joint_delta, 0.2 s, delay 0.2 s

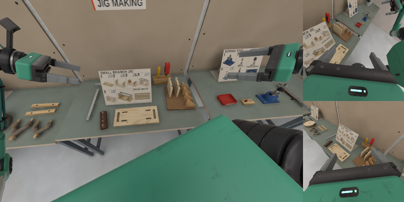R joints 133 134 -78 142 -65 77 -18, 279 -452 562, 84 31 -45, 44 -87 21, 110. L joints 56 30 -24 112 -76 89 -10, 507 78 540, -7 -85 -52, -98 -4 20, 110. Torso joints 766. Base. Camera 114 -35 770, 56 -26 -79, -43 -90 0

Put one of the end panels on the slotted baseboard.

R501503504500504503498500 L501500500504500500503500 B499499503
